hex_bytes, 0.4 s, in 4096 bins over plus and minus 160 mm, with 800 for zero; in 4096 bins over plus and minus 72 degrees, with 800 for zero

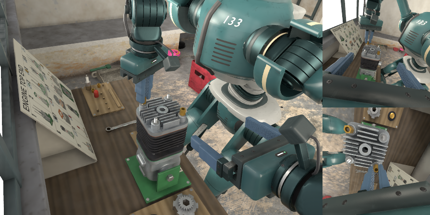R -20 360 485, -2 100 2, -60 1 -80, 12. L 131 293 298, -44 26 86, 89 0 46, 110. Base. Camera 1366, 4 63 78, 100 -6 0

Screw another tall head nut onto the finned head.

7FF8067FA8027FE825C0F800800800800800800011800800800
